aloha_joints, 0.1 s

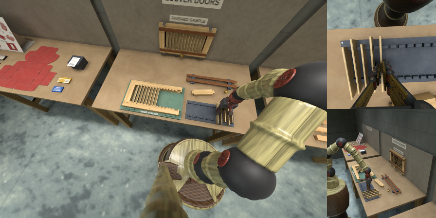R joints 23 2 45 103 0 30 -23, 441 -169 40, 0 0 -100, 0 100 0, 6. Torso joints 267. Base. Head 11 66. Camera 34 201 847, 40 8 -91, 19 -98 0
[0.394, 0.033, 0.783, 1.800, 0.005, 0.525, -0.398, 0.04, 0.267, 0.000, 0.000, 0.000, 0.187, 1.150]

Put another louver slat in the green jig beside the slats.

[0.393, 0.022, 0.776, 1.806, 0.005, 0.538, -0.397, 0.00, 0.267, 0.000, 0.000, 0.000, 0.187, 1.150]
